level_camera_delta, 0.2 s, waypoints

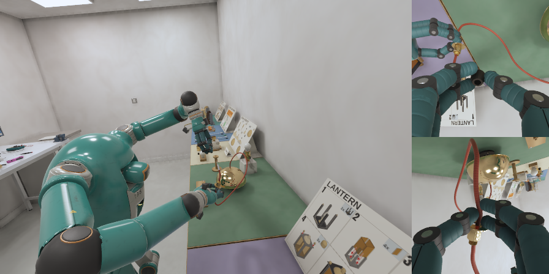R -3 442 664, 36 36 86, -90 -12 43, 1, tips 0 -10 147, 12 8 148, -12 7 147. L -13 296 754, 29 93 -22, 36 11 93, 8, tips 0 12 145, 12 -11 146, -12 -13 147. Base. Camera 643, -3 30 95, 100 10 0

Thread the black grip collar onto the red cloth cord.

R501500499500500499499t500507497i500493497m500494498 L521489447499495499492t500495498i500502500m500505498 B500500500
